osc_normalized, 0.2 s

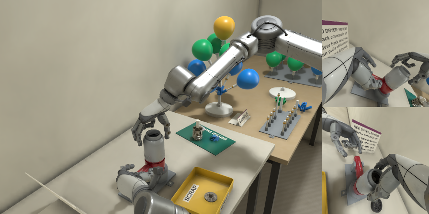R 691 59 174, -1 -1 -100, 67 75 -1, 81, tips 11 2 134, 25 100 135, 7 100 136, -11 43 71. L 644 188 151, 32 -89 -33, -94 -34 0, 30, tips 13 -19 134, 16 -82 135, 7 -47 81, -11 -43 72. Base. Camera 158 702 735, 54 -70 -46, -80 -59 -4

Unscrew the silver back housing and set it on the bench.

[0.000, 0.000, 0.000, 0.002, -0.002, -0.514, -0.56, 0.000, 0.000, 0.000, 0.000, 0.000, 0.000, 0.000, 0.000, 0.000, 0.000, 0.000, 0.000, 0.001, -0.002, 0.000, 0.000, 0.000, 0.000, 0.43, 0.000, 0.000, 0.000, 0.000, 0.000, 0.000, 0.000, 0.000, 0.000, 0.000, 0.000, 0.000, 0.000, 0.000, 0.000]
